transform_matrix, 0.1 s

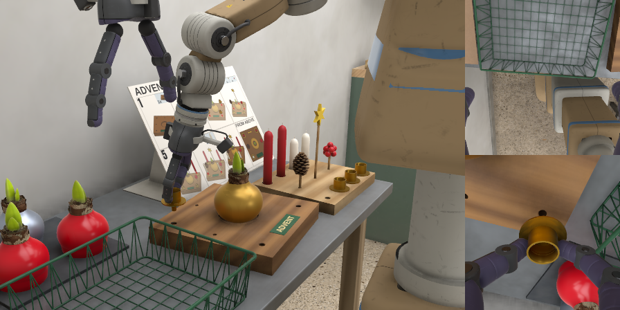R 495 -73 102, 25 7 -97, -26 97 0, 22, tips 0 -19 145, 0 19 146. L 372 173 337, 0 0 -100, 0 -100 0, 126, tips 0 75 146, 0 -74 147. Base. Camera -11 650 464, 44 -84 -31, -89 -46 0
right matrix: -0.932 -0.262 0.249 0.495 -0.253 0.965 0.070 -0.073 -0.259 0.003 -0.966 0.102; gripper: 0.022; thumb: 0.000 -0.019 0.145; index: 0.000 0.019 0.146
left matrix: 1.000 0.000 -0.002 0.372 0.000 -1.000 -0.001 0.173 -0.002 0.001 -1.000 0.337; gripper: 0.126; thumb: 0.000 0.075 0.146; index: 0.000 -0.074 0.147
base: 0.000 0.000 0.000

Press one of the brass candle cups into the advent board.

right matrix: -0.932 -0.261 0.251 0.496 -0.252 0.965 0.070 -0.074 -0.260 0.002 -0.966 0.083; gripper: 0.007; thumb: 0.000 0.001 0.136; index: 0.000 -0.011 0.131
left matrix: 1.000 0.000 -0.001 0.372 0.000 -1.000 0.000 0.173 -0.001 0.000 -1.000 0.337
